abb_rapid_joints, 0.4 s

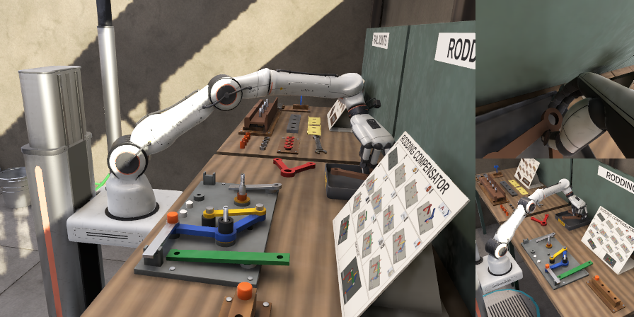R joints -19 50 44 -64 93 53, 825 130 912, 0 0 -100, 56 -83 0, 47, tips 21 32 177, 34 100 178, 9 101 177, -15 61 80, -31 60 72. Torso joints 378. Base. Camera 561 -1093 1341, -14 94 -31, 99 15 2
MoveAbsJ [-18.7,50.0,44.1,-64.2,92.7,52.9], vmax, fine, tool0;
g_MoveTo 47.2;
Set_thumb [20.7,31.7,176.5];
Set_index [33.6,99.7,177.9];
Set_middle [8.5,100.6,177.0];
Set_ring [-14.5,60.8,79.5];
Set_little [-31.4,59.8,72.1];
Set_torso [378.2];
Set_base [0.0,0.0,0.0];

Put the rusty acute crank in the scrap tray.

MoveAbsJ [-18.5,50.1,48.5,-62.1,88.0,57.0], vmax, fine, tool0;
g_MoveTo 32.1;
Set_thumb [26.0,76.7,161.5];
Set_index [30.8,75.9,171.1];
Set_middle [7.9,81.7,170.2];
Set_ring [-14.5,61.7,78.7];
Set_little [-30.7,59.2,72.8];
Set_base [-0.1,-0.1,0.0];
